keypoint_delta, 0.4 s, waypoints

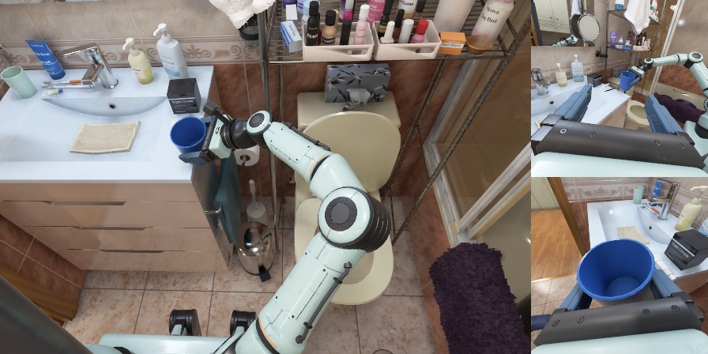R -224 632 562, -86 43 26, 21 -17 96, 87. L -603 486 379, 83 7 55, 54 8 -83, 94. Camera 1583, -5 82 57, 100 6 0

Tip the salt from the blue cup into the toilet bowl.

R432523519504480463476515451 L500500500
